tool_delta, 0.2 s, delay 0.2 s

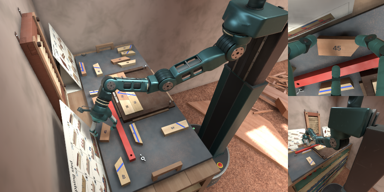R -203 783 535, -9 99 -5, 49 9 87, 77, tips 0 -47 153, 41 23 153, -41 23 153. Base. Camera 872, 0 72 69, 100 -1 0

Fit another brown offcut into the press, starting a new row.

R500502514500500500501i500500500m500500500 B500500500
